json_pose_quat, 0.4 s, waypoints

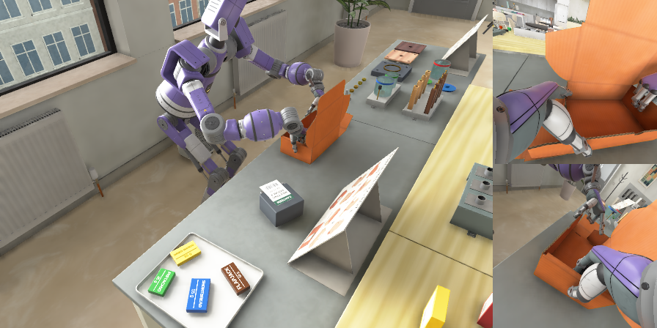R 563 -120 52, -1 -5 -100, 17 98 -5, 7, tips 14 35 124, 23 56 125, 7 57 125, -10 44 56. L 564 126 70, -12 -68 -72, -99 9 8, 96, tips 16 3 125, 24 -122 117, 3 -132 118, -10 -40 66. Base. Camera 969 -1258 925, -39 68 -62, 88 48 -3
{"right": {"position": [0.563, -0.120, 0.052], "rotation": [0.001, -0.085, -0.996, 0.024], "gripper": 0.007, "thumb": [0.014, 0.035, 0.124], "index": [0.023, 0.056, 0.125], "middle": [0.007, 0.057, 0.125], "ring": [-0.010, 0.044, 0.056]}, "left": {"position": [0.564, 0.126, 0.070], "rotation": [0.298, 0.636, -0.676, 0.224], "gripper": 0.096, "thumb": [0.016, 0.003, 0.125], "index": [0.024, -0.122, 0.117], "middle": [0.003, -0.132, 0.118], "ring": [-0.010, -0.040, 0.066]}, "base": [0.000, 0.000, 0.000]}

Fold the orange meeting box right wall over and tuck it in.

{"right": {"position": [0.563, -0.122, 0.057], "rotation": [-0.008, -0.089, -0.992, -0.088], "gripper": 0.000, "thumb": [0.014, 0.046, 0.121], "index": [0.022, 0.054, 0.124], "middle": [0.006, 0.056, 0.124], "ring": [-0.010, 0.043, 0.056]}, "left": {"position": [0.561, 0.125, 0.065], "rotation": [0.309, 0.635, -0.675, 0.213], "thumb": [0.015, -0.001, 0.126], "index": [0.013, -0.121, 0.116], "middle": [0.011, -0.117, 0.125]}}
